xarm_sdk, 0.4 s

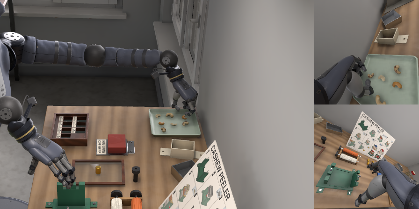R 503 -403 214, 0 0 -100, 100 0 0, 96, tips 15 -12 123, 21 106 124, 4 106 125, -13 107 122, -28 104 102. L 749 295 52, -1 0 -100, -88 47 1, 16, tips 17 -24 106, 18 -66 107, 6 -44 73, -10 -40 65, -21 -39 59. Base. Camera 988 -1451 1121, -17 85 -51, 97 23 6
right.set_servo_cartesian([502.8, -403.3, 214.5, -179.9, 0.2, 90.0])
right.set_gripper_position(850)
right.move_thumb(15.0, -12.0, 123.1)
right.move_index(21.1, 105.6, 124.2)
right.move_middle(4.0, 106.3, 125.3)
right.move_ring(-12.5, 106.7, 121.6)
right.move_little(-28.1, 104.4, 102.2)
left.set_servo_cartesian([749.0, 295.3, 51.6, 179.6, -0.5, -118.1])
left.set_gripper_position(139)
left.move_thumb(16.9, -24.1, 106.2)
left.move_index(17.6, -65.9, 107.1)
left.move_middle(6.4, -43.8, 73.4)
left.move_ring(-9.6, -40.3, 65.3)
left.move_little(-21.4, -39.2, 59.3)
base.move(0.0, 0.0, 0.0)

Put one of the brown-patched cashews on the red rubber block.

right.set_servo_cartesian([503.1, -403.5, 214.7, -179.9, 0.2, 90.0])
left.set_servo_cartesian([759.0, 302.6, 45.5, 180.1, -0.1, -118.3])
left.set_gripper_position(135)
left.move_thumb(17.0, -25.0, 105.8)
left.move_index(17.2, -67.4, 107.5)
left.move_middle(6.3, -43.8, 73.6)
left.move_ring(-9.6, -40.5, 66.3)
left.move_little(-20.9, -39.2, 59.9)
base.move(-0.1, 0.0, 0.0)
